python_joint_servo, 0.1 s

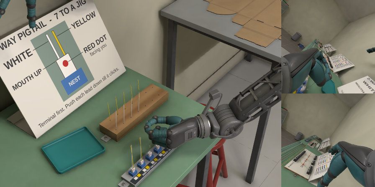R joints 8 7 -26 129 -8 -75 19, 517 -79 404, 40 7 -91, 90 16 41, 96, tips 15 -12 123, 21 106 124, 4 106 125, -13 107 122. L joints -33 28 -23 90 18 42 78, 314 169 136, 50 -86 -8, -86 -49 -12, 0, tips 18 -40 106, 19 -51 108, 7 -44 65, -10 -41 59. Torso joints 544. Base. Camera 830 818 941, -47 -61 -64, -79 62 -1
right.servo_j([0.147, 0.130, -0.454, 2.258, -0.142, -1.311, 0.328])
right.gripper.move(0.096)
right.move_thumb(0.015, -0.012, 0.123)
right.move_index(0.021, 0.106, 0.124)
right.move_middle(0.004, 0.106, 0.125)
right.move_ring(-0.013, 0.107, 0.122)
left.servo_j([-0.571, 0.495, -0.399, 1.565, 0.306, 0.735, 1.355])
left.gripper.move(0.000)
left.move_thumb(0.018, -0.040, 0.106)
left.move_index(0.019, -0.051, 0.108)
left.move_middle(0.007, -0.044, 0.065)
left.move_ring(-0.010, -0.041, 0.059)
torso.move(0.544)
base.move(0.000, 0.000, 0.000)

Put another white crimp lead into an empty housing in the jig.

right.servo_j([0.146, 0.131, -0.453, 2.260, -0.142, -1.311, 0.328])
left.servo_j([-0.551, 0.505, -0.402, 1.536, 0.309, 0.747, 1.372])
left.move_thumb(0.019, -0.044, 0.104)
left.move_index(0.020, -0.047, 0.105)
